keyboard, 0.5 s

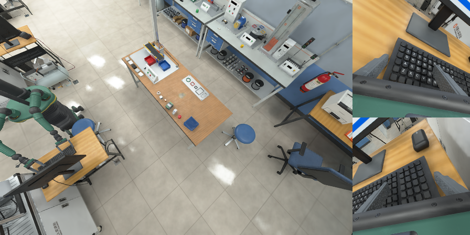R -1618 1644 -100, 69 52 -51, -71 31 -64, 110. L -1362 1644 132, 42 54 -72, -70 -31 -64, 110. Base. Camera 2434, 4 94 34, 100 -4 0

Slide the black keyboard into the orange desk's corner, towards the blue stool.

R> d49 r1 w65 e1 L> d48 w58 e1
